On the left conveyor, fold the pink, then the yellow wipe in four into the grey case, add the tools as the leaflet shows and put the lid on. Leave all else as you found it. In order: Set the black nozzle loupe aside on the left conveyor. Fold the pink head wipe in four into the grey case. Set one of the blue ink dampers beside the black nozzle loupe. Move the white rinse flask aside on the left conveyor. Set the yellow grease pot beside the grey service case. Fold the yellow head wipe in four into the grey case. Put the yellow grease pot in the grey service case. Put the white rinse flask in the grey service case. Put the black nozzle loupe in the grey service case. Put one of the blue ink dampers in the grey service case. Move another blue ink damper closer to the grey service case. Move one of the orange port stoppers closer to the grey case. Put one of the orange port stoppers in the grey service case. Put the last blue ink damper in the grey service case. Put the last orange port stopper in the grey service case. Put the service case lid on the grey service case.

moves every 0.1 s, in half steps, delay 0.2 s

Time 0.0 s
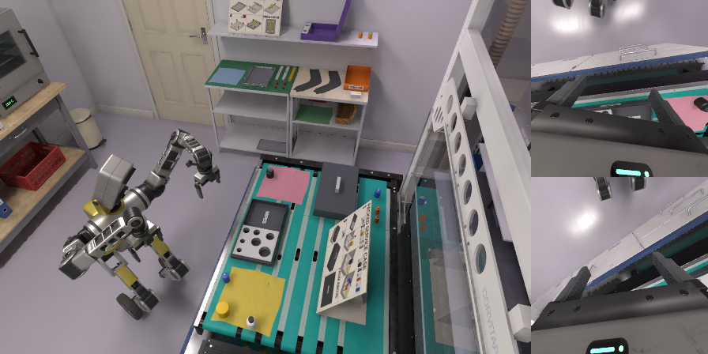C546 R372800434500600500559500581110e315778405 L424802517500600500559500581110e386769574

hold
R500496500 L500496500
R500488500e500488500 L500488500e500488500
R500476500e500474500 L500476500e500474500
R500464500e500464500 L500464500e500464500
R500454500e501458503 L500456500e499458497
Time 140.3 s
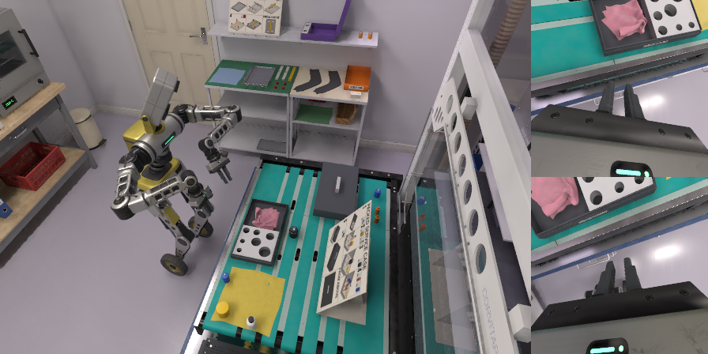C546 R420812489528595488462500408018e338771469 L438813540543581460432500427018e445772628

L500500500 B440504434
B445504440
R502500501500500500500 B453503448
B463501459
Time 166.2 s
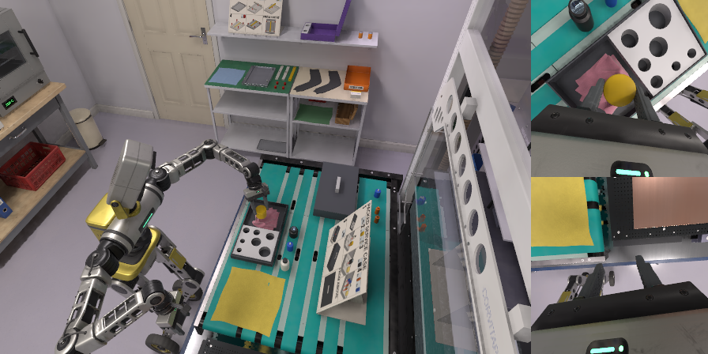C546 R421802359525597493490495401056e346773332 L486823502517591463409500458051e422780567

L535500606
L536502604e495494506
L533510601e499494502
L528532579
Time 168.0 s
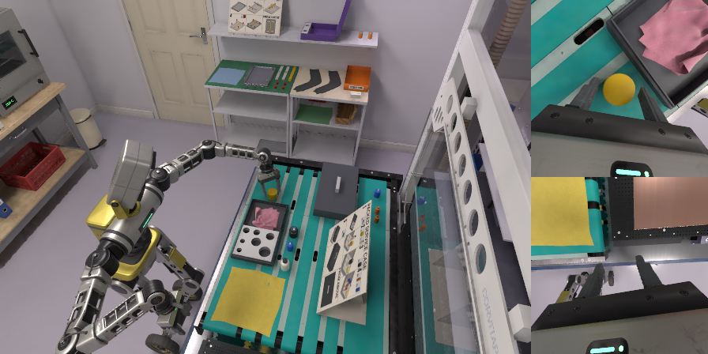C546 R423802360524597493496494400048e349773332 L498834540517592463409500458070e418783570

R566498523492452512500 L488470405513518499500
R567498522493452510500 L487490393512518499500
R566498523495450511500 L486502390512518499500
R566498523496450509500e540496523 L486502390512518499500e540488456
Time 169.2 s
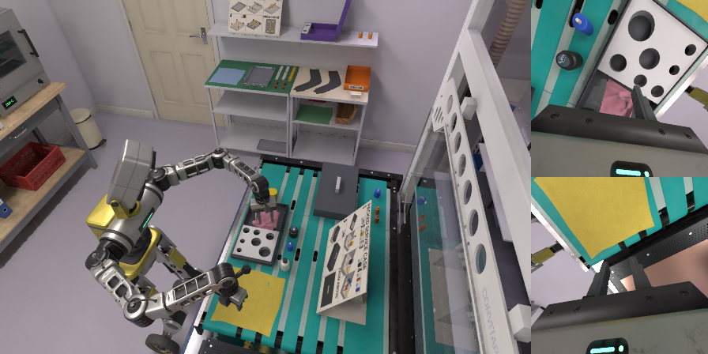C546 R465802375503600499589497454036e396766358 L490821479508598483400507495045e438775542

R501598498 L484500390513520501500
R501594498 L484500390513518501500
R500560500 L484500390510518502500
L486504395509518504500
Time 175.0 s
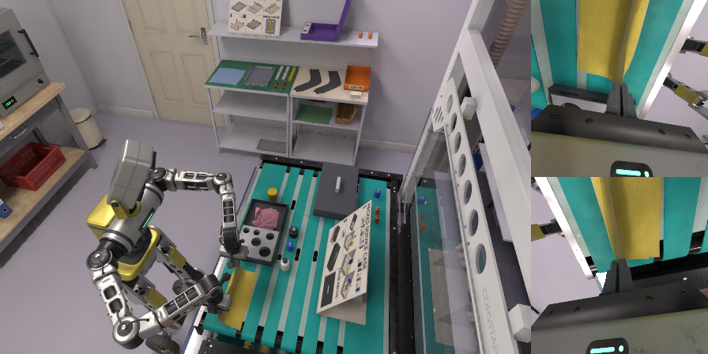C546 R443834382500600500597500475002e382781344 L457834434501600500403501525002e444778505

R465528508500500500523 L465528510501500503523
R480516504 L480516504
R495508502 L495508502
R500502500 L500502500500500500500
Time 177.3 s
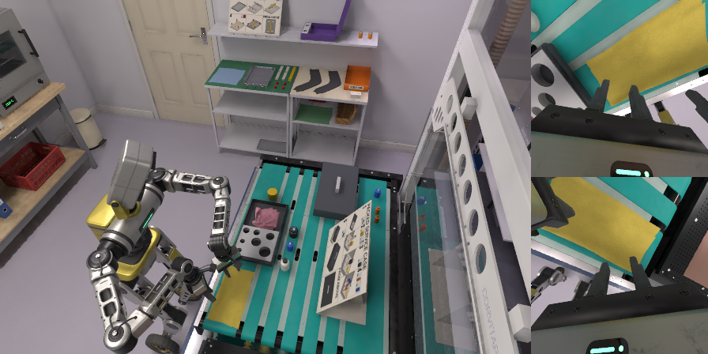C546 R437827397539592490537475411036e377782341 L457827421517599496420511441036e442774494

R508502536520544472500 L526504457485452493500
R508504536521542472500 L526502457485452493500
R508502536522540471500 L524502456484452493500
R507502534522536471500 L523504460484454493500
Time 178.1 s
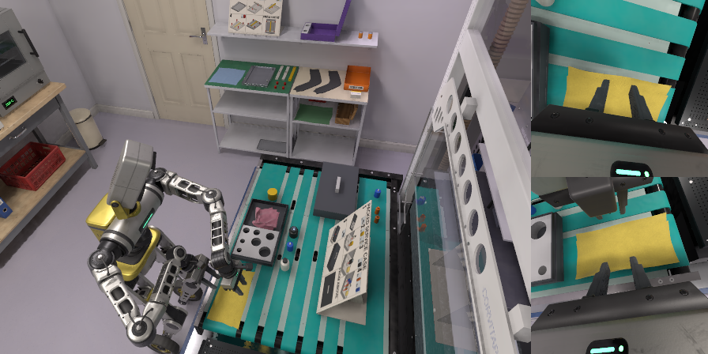C546 R440828411564575483475500403036e388793350 L467829404530595492475500403036e436776479

hold
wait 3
R501502498
hold
hold
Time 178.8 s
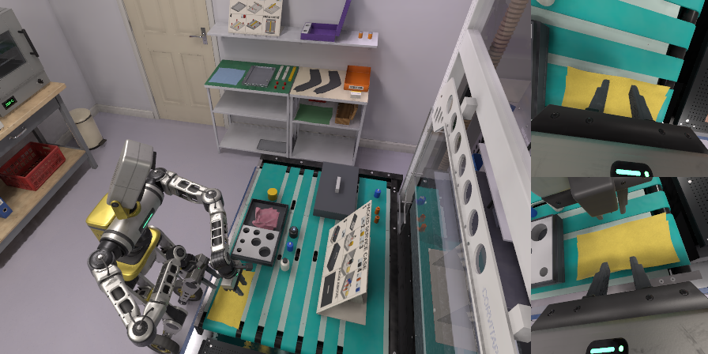C546 R440828411565574483475500403036e388793350 L467829404530595492475500403036e435776478

hold
R511530496500502500500 L509530491500502500500
R519558493500504500500e495520502 L516558483500504500500
R514564493 L513564486500504500500
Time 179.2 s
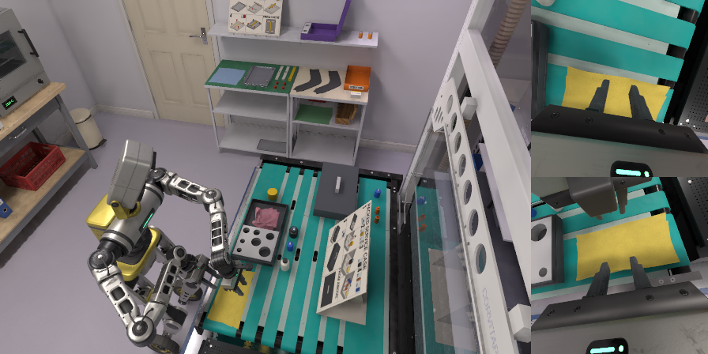C546 R440828411565574483475500403036e388793350 L467829403530595492475500403036e435776478

R505550498500502500500 L505552494500504500500
R500538500 L500540500
R500528500500502500500 L500528500500502500500
R501518498 L503514499
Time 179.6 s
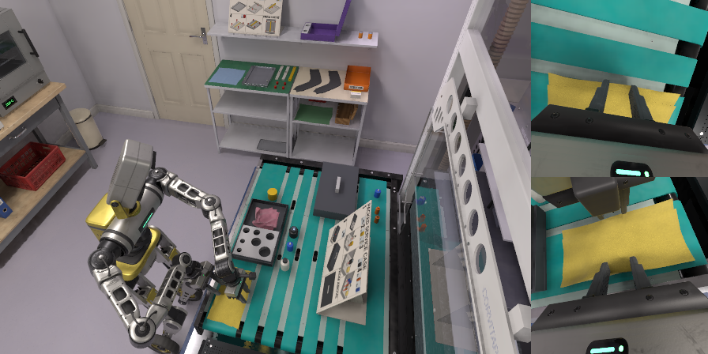C546 R443841410564574481472500404036e387798351 L469842401530595492472500404036e433783475

R501508498500502500490 L503506499500500500490
R501508498501500503490 L501506498500500500490
R498508499501500503490 L497506501500500500490
R498508499501500503490 L499506502500500500490
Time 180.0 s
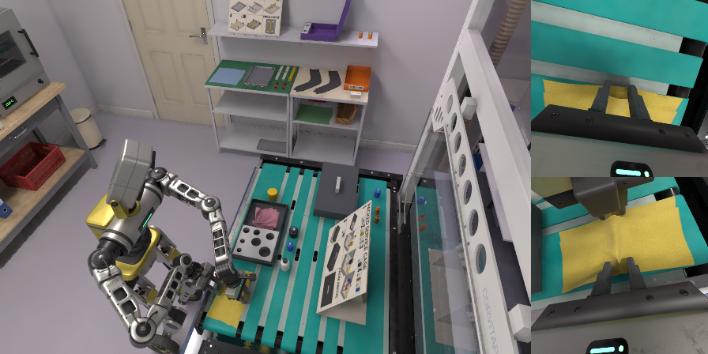C546 R443843410565574481471500404027e386800351 L470844401530595491472500404026e433784475

R501508498499500502491 L502506501502500501490
R499508497499500502491 L502506501502500501492
R496508498 L500506500500500500494
R499508497501500503495 L502506501
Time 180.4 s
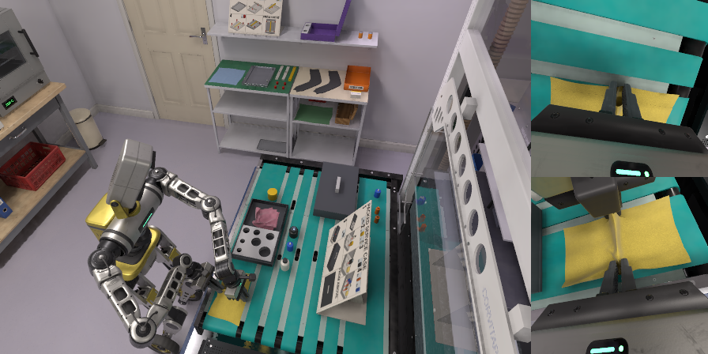C546 R443843410565574481472500404008e386800351 L469844401530595491471500404006e433784475

R501508498
L503506499
hold
hold
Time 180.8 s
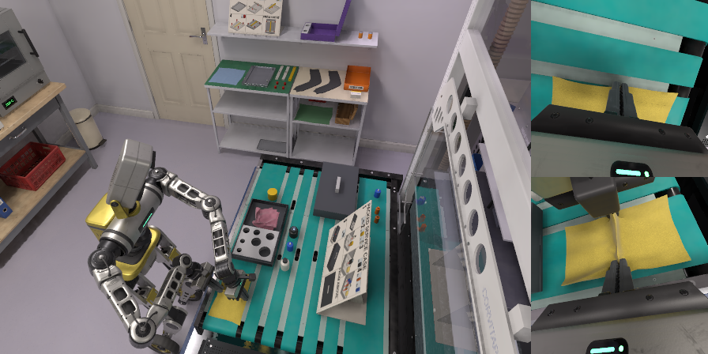C546 R443843410565574481472500404003e386800351 L469844401530595491471500404003e433784475

R504466495 L500462500
R506426496 L497420501502502501500
R505400498e515448496 L497394501500504500500
R500398500e517444501 L497396501
R500396500e516444503 L500398500
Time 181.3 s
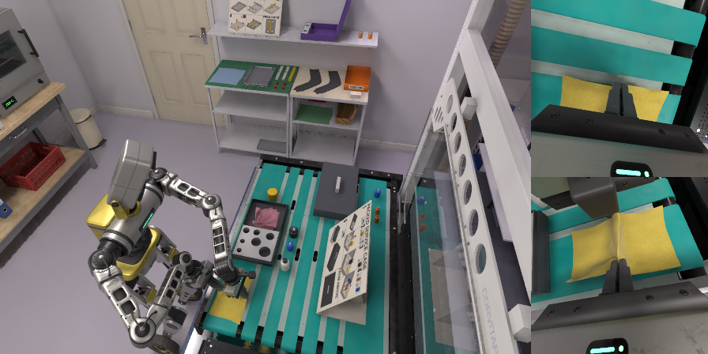C546 R444835409564574481472500404003e387797351 L469836401530595491471500404003e434780476

R500398500e513446501 L500400500500498500500
R500400496499492497500 L501400507500486500500
R502402496498484495500 L507402519500474500500
R510414511499478493500 L517414541502468501500
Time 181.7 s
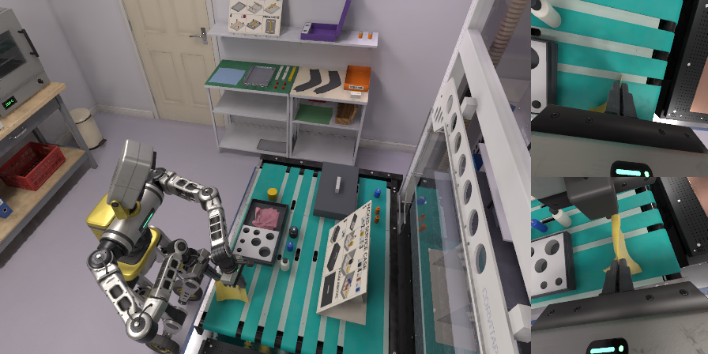C546 R444813409564574481472500404003e390785351 L469814401530595490470500405003e433769476

R523430532499476493500 L526430564500464500500
R535458553499474493500 L538458590500462500500
R543482566500474491500 L544484601500462500500
R547496570500476489500 L544496606500462500500
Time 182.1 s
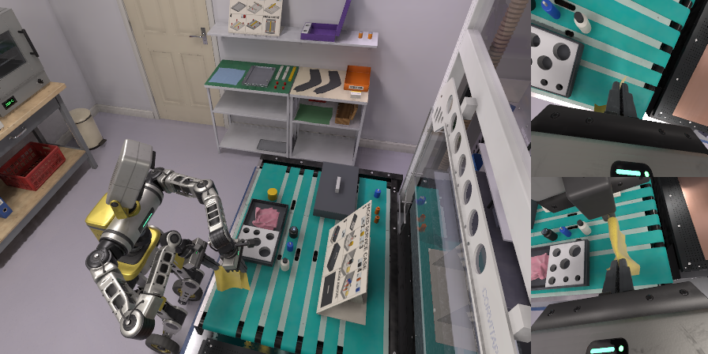C546 R446795412569571490486500401003e390776350 L472795409531595497492500400003e432758477

R548500572500476491500 L542500605500462500500
R548500572500474491500 L542502607502462501500
R548502572501474492500 L542502607502462501500
R551500571502474490500 L540500606500462500500
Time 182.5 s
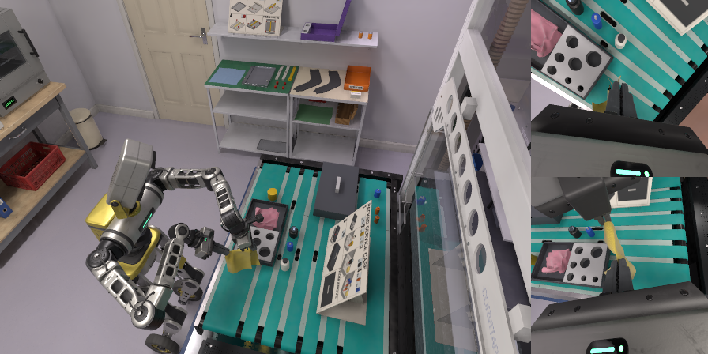C546 R456792427574567503505500400002e397776358 L481792432531595506520499402003e438757494

R553500572502474490500e527506537 L539500603500462500500
R555500573502474490500e525504538 L536500604500462500500
R555500573503474493500 L535500602500462500500
R554500575503474493500 L534498603502462501500
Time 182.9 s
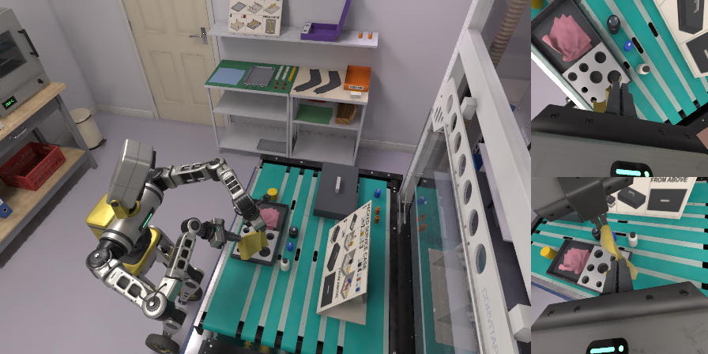C546 R467792442576562518524500403002e403778366 L490793455528595514547500412003e441758508

R556502576504474491500 L533500601502462501500
R557504577504474491500 L532502600500462500500
R557506577506474492500 L532506600500462500500
R557508577506474492500 L532508600500462500500
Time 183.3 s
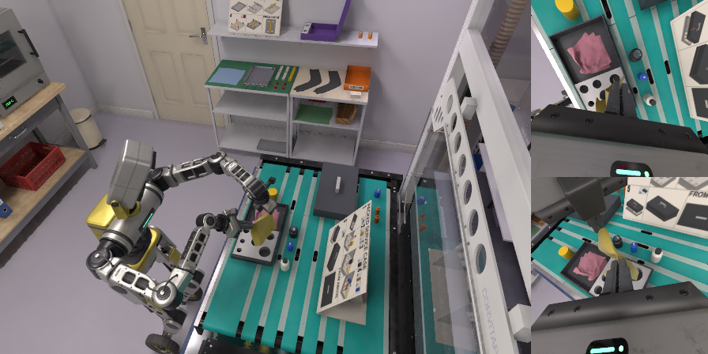C546 R478792458575557534542500409002e409780376 L497792477522595522570500429003e441759519

R559512577505474494500 L531512595500462500500
R559514577505476494500 L529514592500462500500
R556516576505476494500 L528516589500464500500
R549514566505480494500 L524514579502470501500
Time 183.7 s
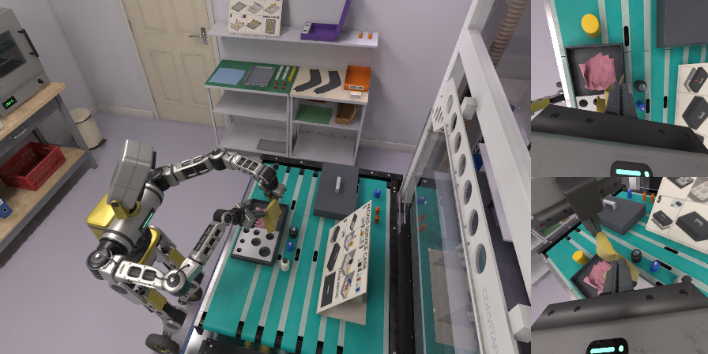C546 R491794475569552550558500419002e413782390 L504794498515595527587500451003e441760526

R541512554504484495500 L518512563503476499500
R524506530503490497500 L511506534501486498500
R509502509 L504502511
hold
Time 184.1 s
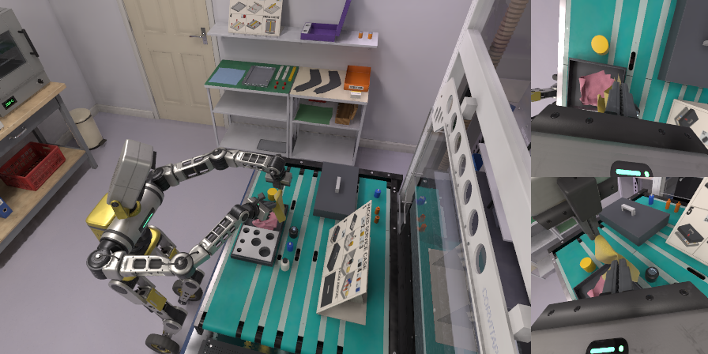C546 R502797490562548561570500429002e415783408 L509797515508595530596500473003e441762528

hold
hold
hold
hold
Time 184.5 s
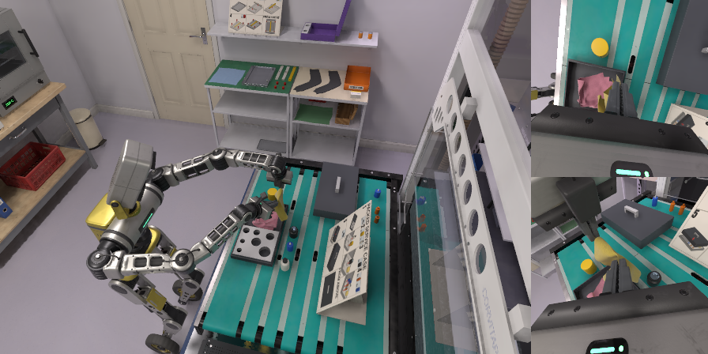C546 R503797491562547563571500430002e415783410 L509798516508595530597500475003e441762528

hold
hold
hold
hold
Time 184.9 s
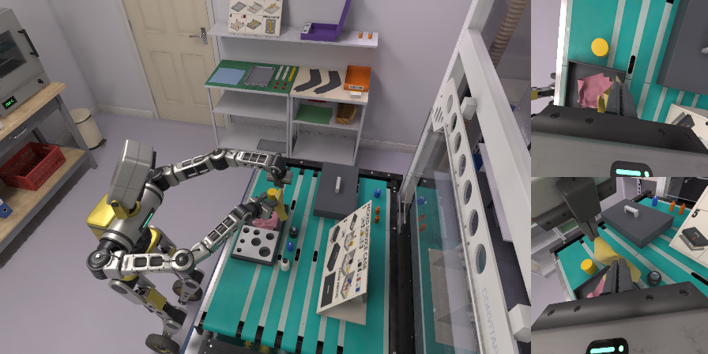C546 R503797491562547563571500430002e415784410 L509798516508595530597500475003e441762528

hold
hold
hold
R497516501493500506500 L497516501
R495532502488500512500 L497532503
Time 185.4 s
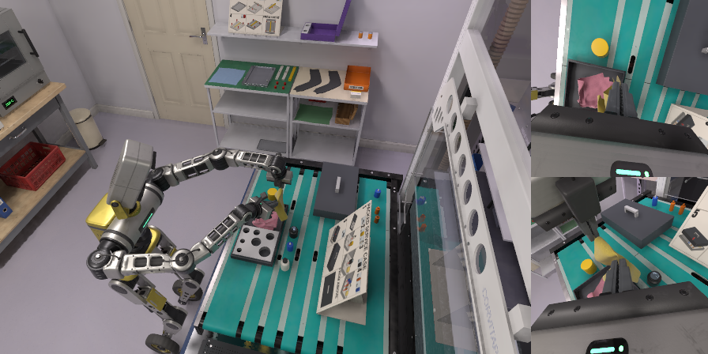C546 R503797491562547563571500430002e415784410 L509798516508595530597500475003e441762528

R494538504487500514500 L497538503
R496538500485500513500 L496536500
R496536500484500515500 L494536499
R492536503485500513500 L492538503
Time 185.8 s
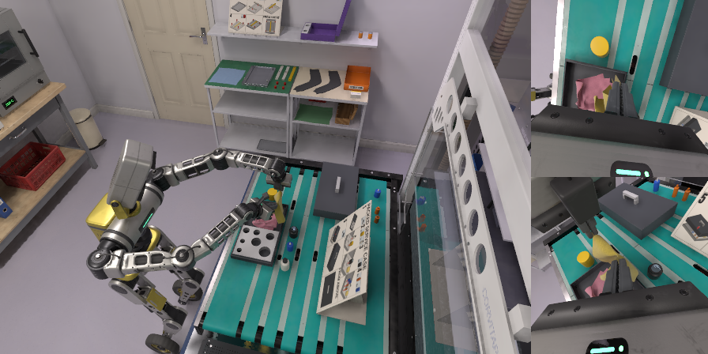C546 R502804491558557559571500430002e415783413 L509804517508595530597500475003e441764531

R477542507491498509500 L477544507
R461548509497494503500 L461548509
R454552510499484502500 L453550512
R450552513499474502500 L452550513
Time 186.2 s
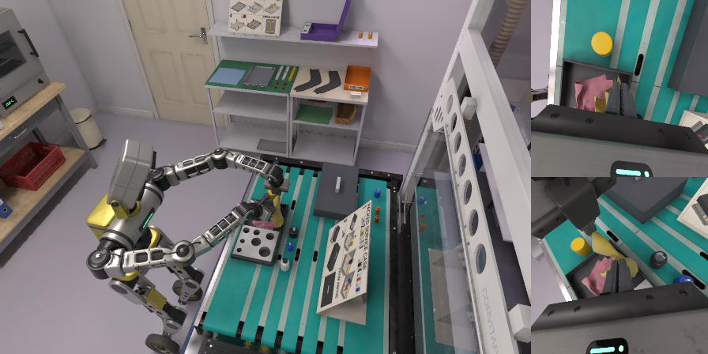C546 R498812492552566554572500431002e414783418 L505813517508595530597500475003e440769536

R450552513499470502500 L452552513
R452550513497468501500 L452552513
R453550512497468501500 L452550513e477512540
R452550513499468502500 L452550513
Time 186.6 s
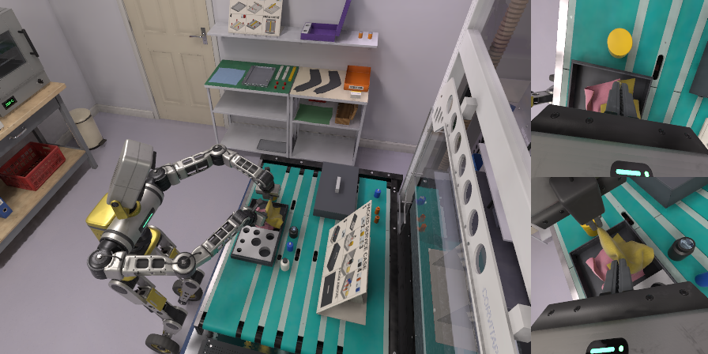C546 R488824495541567562583500445002e414791411 L495824520508595530597500475003e435774548

R453548512499470502500 L456546511
R457542511499474502500 L458544510
R465536508497478501500 L465536510
R473526507497484501516 L472526509499500502516
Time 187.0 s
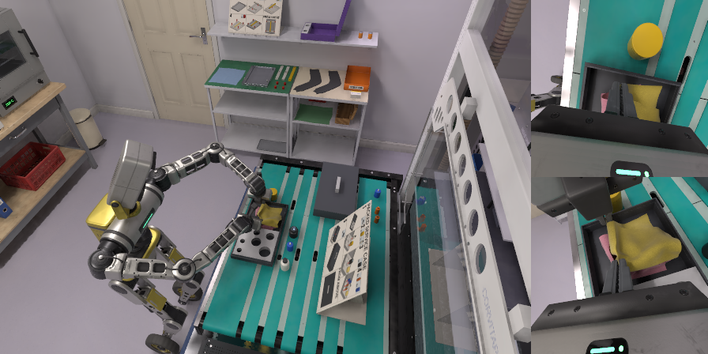C546 R478834497526568569594500465002e412799409 L485834523508595530597500475003e430777557

R483514503500490500500 L485514504
R493508501 L493506501
hold
hold
